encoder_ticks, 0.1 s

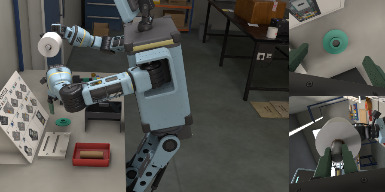R joints 67 48 -32 82 146 -74 22, 518 -224 392, 0 100 4, 0 4 -100, 21. L joints 88 15 -86 89 78 -80 41, 457 -15 106, -1 -18 -98, -54 -83 16, 110. Torso joints 488. Base. Camera 173 1577 959, -8 -90 -44, -100 6 7
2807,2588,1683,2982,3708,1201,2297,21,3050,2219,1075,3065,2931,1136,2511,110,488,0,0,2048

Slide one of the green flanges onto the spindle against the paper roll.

2800,2586,1688,2984,3717,1205,2293,0,3060,2142,1014,3005,2912,1097,2397,110,488,0,0,2048
